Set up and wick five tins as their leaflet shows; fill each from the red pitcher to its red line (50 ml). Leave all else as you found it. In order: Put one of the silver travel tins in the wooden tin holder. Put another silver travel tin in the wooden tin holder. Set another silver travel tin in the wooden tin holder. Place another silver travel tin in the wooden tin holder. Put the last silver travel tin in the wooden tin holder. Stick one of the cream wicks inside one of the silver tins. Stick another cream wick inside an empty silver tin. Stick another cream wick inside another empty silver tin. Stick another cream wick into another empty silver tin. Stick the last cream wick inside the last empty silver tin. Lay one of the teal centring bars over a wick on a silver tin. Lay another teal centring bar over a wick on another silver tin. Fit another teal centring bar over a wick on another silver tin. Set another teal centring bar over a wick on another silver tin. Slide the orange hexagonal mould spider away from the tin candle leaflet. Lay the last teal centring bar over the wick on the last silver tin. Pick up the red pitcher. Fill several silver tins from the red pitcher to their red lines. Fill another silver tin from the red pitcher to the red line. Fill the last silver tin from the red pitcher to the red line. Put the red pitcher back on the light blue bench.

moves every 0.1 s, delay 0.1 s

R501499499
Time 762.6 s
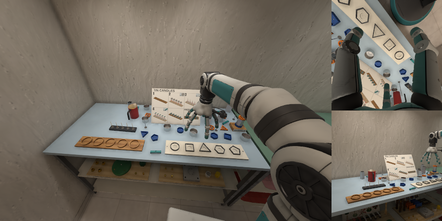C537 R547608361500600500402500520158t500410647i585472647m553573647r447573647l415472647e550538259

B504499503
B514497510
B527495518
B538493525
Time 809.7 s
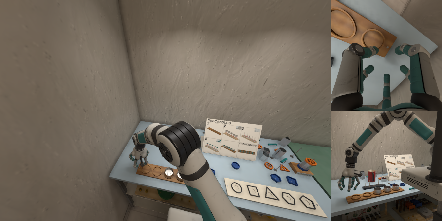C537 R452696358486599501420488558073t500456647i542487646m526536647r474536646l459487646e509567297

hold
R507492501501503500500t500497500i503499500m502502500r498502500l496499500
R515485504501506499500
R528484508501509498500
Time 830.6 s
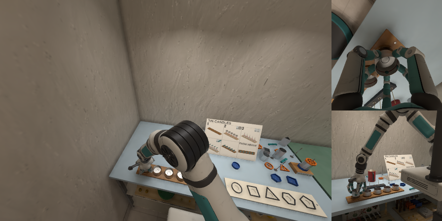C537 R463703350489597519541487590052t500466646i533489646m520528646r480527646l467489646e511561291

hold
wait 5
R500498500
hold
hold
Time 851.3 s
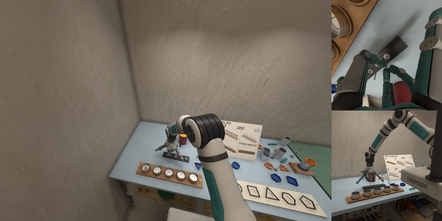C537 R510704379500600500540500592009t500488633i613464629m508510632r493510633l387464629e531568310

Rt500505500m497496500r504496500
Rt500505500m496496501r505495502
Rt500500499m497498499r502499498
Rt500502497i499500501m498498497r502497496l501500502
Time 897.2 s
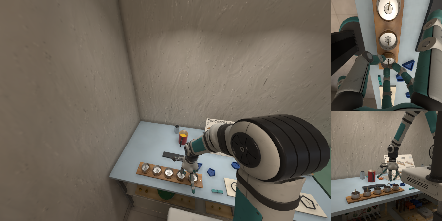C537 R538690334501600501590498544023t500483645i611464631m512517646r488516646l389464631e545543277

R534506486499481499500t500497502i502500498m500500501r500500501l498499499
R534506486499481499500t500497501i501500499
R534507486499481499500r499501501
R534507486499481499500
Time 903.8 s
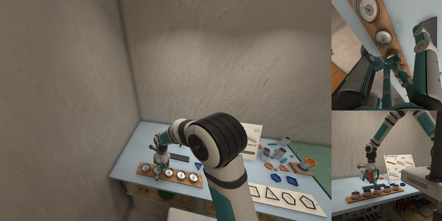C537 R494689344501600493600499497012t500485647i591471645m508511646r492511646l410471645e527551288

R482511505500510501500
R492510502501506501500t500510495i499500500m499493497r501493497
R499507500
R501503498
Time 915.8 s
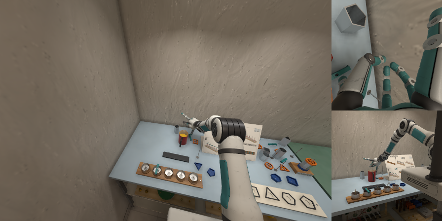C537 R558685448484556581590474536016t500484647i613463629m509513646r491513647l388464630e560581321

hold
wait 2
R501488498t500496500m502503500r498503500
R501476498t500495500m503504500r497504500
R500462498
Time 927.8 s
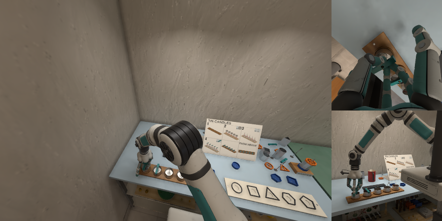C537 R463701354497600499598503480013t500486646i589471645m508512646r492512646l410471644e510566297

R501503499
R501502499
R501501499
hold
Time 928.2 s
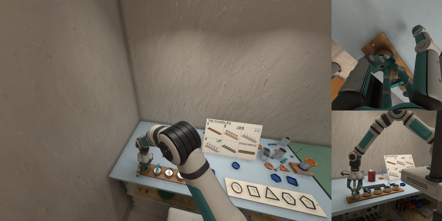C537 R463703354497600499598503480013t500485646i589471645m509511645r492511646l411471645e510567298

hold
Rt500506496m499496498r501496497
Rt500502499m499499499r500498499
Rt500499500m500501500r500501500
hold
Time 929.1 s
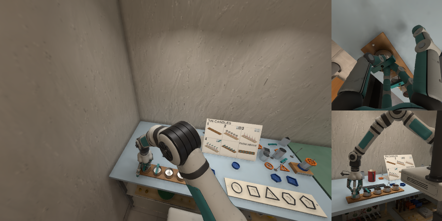C537 R463703355497600499598503480016t500483647i589471645m509512646r491513646l411471645e510568298

Ri506498497l494498497
Rt500499500i513496493l487496492
Ri513496492m500501501r499501501l482494489
Ri513496491l485495490
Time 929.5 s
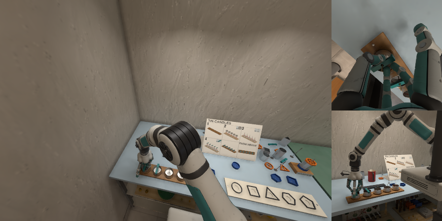C537 R463703355497600499598503480020t500481647i595469642m511514646r490514646l406470643e510568298

Ri511496491m500501501l489496492
Rl495498495
Ri505498496
Rm501501500
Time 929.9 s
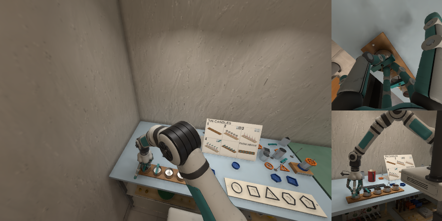C537 R463703355497600499598503480022t500481647i609464632m511515647r489515647l390464632e510568298

Ri502500499
R501493498
R501485498
R501476499l499500499
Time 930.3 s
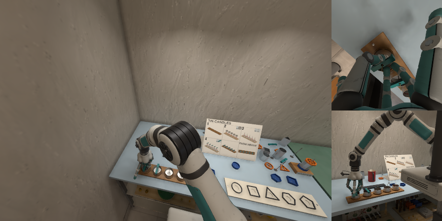C537 R464702354497600499598503480022t500481647i612464630m511516647r489515647l389464630e510567298

R501471499
R500472499i500500499
R500478499
R501487499
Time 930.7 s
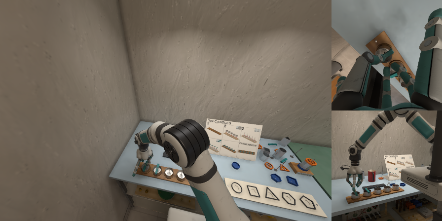C537 R463691354497600500598503480023t500481647i612464630m512516647r489515647l388464629e513562294

R501494499
Ri500499500
Ri500500501
hold
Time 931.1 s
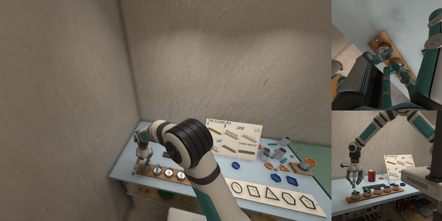C537 R463688354497600500598503480023t500481647i612464629m512516647r489515647l388464629e514560293

Ri501500500 B500497500
B500491500
B500483500
B500475500
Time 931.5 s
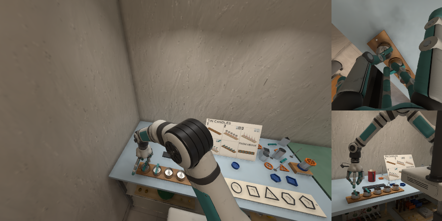C537 R464688354498600499598502480023t500481647i612464630m512516647r489515647l388464629e515560292

B500467500
B501460500
B501454501
B501448501
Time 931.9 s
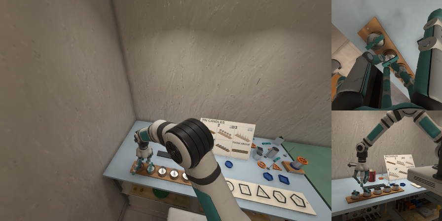C537 R464688354497600500598503480023t500481647i612464630m512516647r489515647l388464629e515560292

B500443500
B500439500
B500435500
B501433501
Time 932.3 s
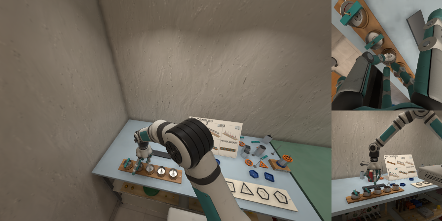C537 R464688354497600499598503480023t500481647i612464630m512516647r489515647l388464629e515560292

B501431501
B501430500
B500430500
B500431501
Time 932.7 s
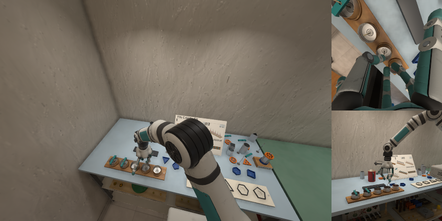C537 R464688354497600499598503480023t500481647i612464630m512516647r489515647l388464629e518560292

B501433501
B501436500
B500440500
B500444500
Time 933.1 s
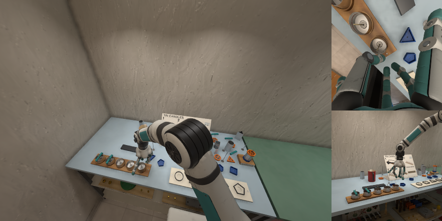C537 R463688355497600500598503480023t500481647i612464630m512516647r489515647l388464629e514560293

B501450500
B501456500
B500462501
B500469501
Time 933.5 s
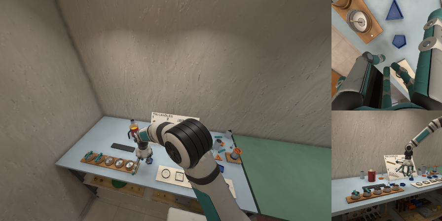C537 R463688355497600500598503480023t500481647i612464630m512516647r489515647l388464629e513560293

B500477500
B500485500
B500493500
hold
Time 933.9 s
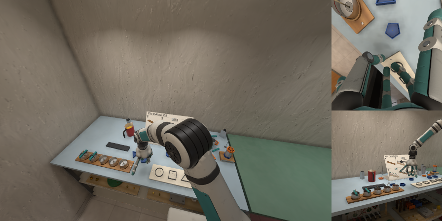C537 R463688355497600500598503480023t500481647i612464630m512516647r489515647l388464629e513561293

hold
hold
hold
hold
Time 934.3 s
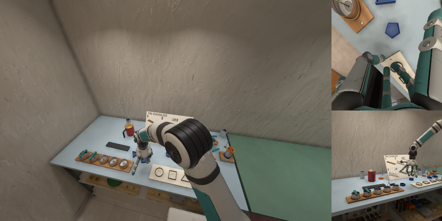C537 R463688354497600499598502480023t500481647i612464630m512516647r489515647l388464629e514560293

hold
hold
R510497502500496500500t500498500m501501500r499502500
R522495506500492499500t500497500m501502500r498503500
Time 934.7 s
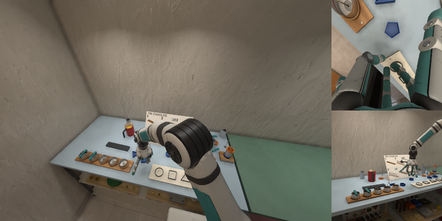C537 R463688354497600499598503480023t500481647i612464630m512516647r489515647l388464629e514560293

R535492510500488498500
R543491513501484498500
R548490515501482498500
R550489516501482497500
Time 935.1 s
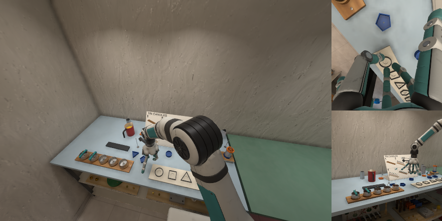C537 R477685359499600500600501498028t500478647i612464630m513517647r487518647l388464629e520557293

R551489516501481497500
R551490516501481497500
R551490517501481497500
R551489517501481498500
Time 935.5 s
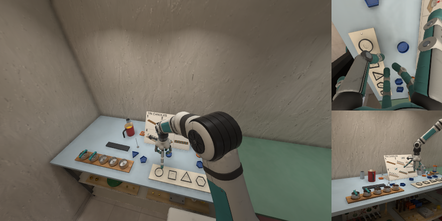C537 R499681367503600501596497526028t500478647i612464630m513518647r487518647l388464629e530554293

R551489516502481498500
R551489516502481497500
R551490516502481497500
R551491517502481498500
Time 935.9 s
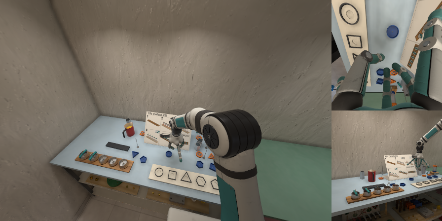C537 R521677374505600504585493553028t500478647i612464630m513518647r487518647l388464629e539552293

R550493520502481498500
R549495523503481498500
R548497524503481498500
R548497525503481498500
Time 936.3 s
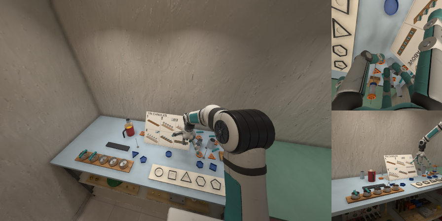C537 R543674384505599509566490575028t500478647i612464630m513518647r487518647l388464629e547552295

R548497525503481498500
R548498525503481499500
R548497525503481499500
R548498525503482499500
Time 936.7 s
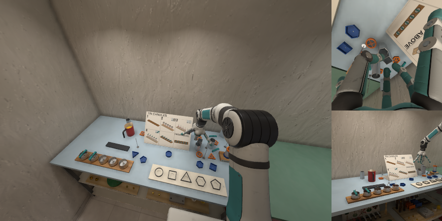C537 R564673395504599514541485590028t500478647i612464630m513518647r487518647l388464629e555556300

R548499525503487499500
R548500526502493499500
R548502526
R547506527
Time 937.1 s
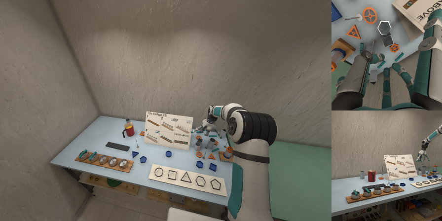C537 R582673405501598518523482596028t500478647i612464630m513518647r487518647l388464629e565564307

R546511527501500499500
R543517527
R539525527
R533532526
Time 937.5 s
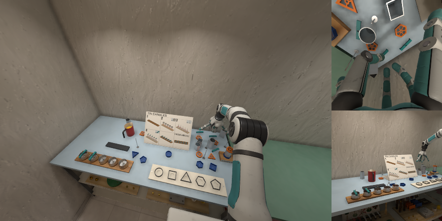C537 R605678419502598518522482596028t500478647i612464630m513518647r487518647l388464629e574580317

R523537522
R515539517500500500500
R507535512
R501528508500500500500
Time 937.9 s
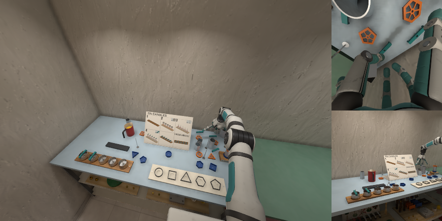C537 R615692428502598518522482596028t500478647i612464630m513518647r487518647l388464629e581605326

R499516504
R499509501
hold
hold
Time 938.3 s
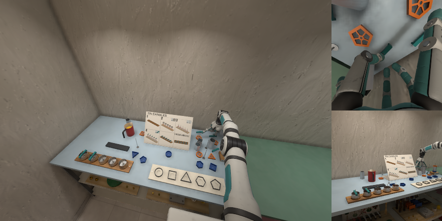C537 R617703431501599517522483596028t500478647i612464630m513518647r487518647l388464629e581618327

hold
R500499498
hold
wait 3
R499499498
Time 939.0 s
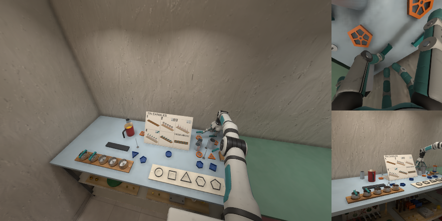C537 R617704432502598517522483596028t500478647i612464630m513518647r487518647l388464629e581618328

hold
hold
R499499498
hold
hold
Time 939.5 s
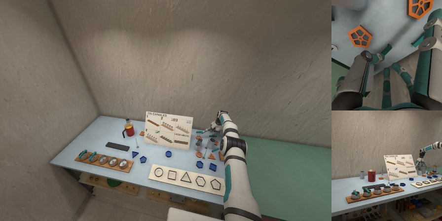C537 R616704432502598517522483596028t500478647i612464630m513518647r487518647l388464629e581617328

R500504498
R501509497
R501515497
R500517498
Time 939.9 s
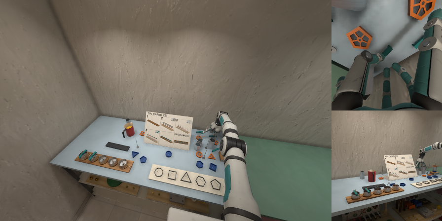C537 R616705432502599517522483596028t500478647i612464630m513518647r487518647l388464629e581619328

R500517498
R500513499
R500508499
R500505498
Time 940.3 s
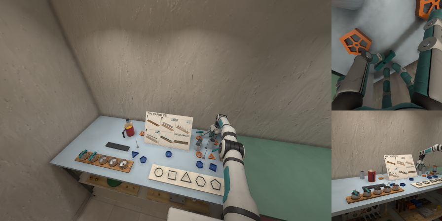C537 R616713431502599517522483596028t500478647i612464630m513518647r487518647l388464629e581625328

hold
hold
hold
Rt500503501m498497500r503496500
Rt500506501m496494500r505494500
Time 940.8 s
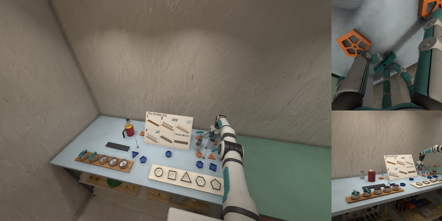C537 R616715432502599517522483596028t500479646i612464630m513518647r487518647l388464629e581627328

Rt500505500m496494500r504495499
Rt500506500m497495500r504495499
Rr502497499
Rt500503498i500500499m498497498r502497498l501500501
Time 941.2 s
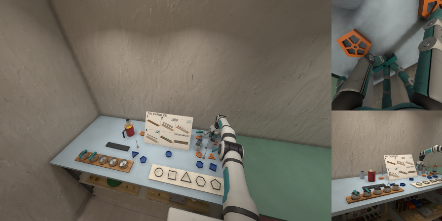C537 R616715431502599517522483596016t500484647i612464630m509513647r491513647l388464629e581627328

Rt500506496i498501502m496495496r503494496l503501503
Rt500508494i495502505m495493494r504493495l506502505
Rt500508495i494502505m496494496r504494496l506502505
Rt500509496i493502505r504494497l506502505
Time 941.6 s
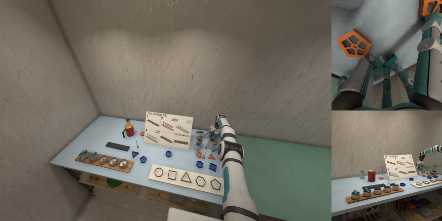C537 R616715431502599517522483596013t500486646i608465633m508511646r492512646l390464632e581627328

R499493498t500509496i494502504l506502505
R499484498i494502504r503494497l506502504
R499475499501499500500i493502504l506502504
R498470497504497499500i493502504m497494497l507502504
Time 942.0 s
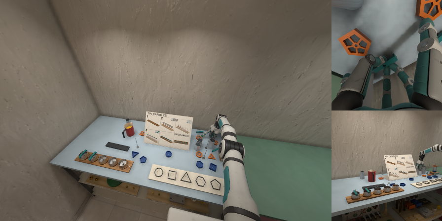C537 R616712431502598517522483596012t500486647i601468639m508511646r492512646l398467638e581623328

R498469496506495498500i494502503l507502504
R494467493506494498500i494502503l507502504
R485464488506492497500t500509495i495502502l506502503
R475462483505490497500i496501502l505502503
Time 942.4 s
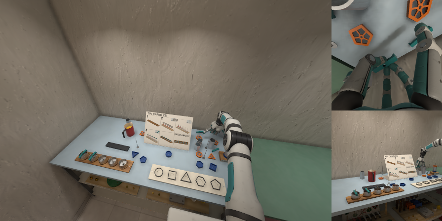C537 R615699430503597525515475596012t500486647i593470643m508511646r492512646l406469642e580602325

R466468477502489499500
R461477474500489500500
R458483473499489499500
R457485472499489499500
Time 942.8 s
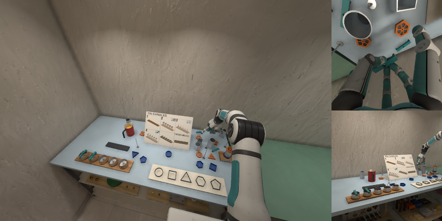C537 R601686422501595530499470595012t500486646i589471645m508511646r492512646l410471645e573579317

R456486472498489500500
R456487473497490501500
R456488474497490501500
R455489475497489500500
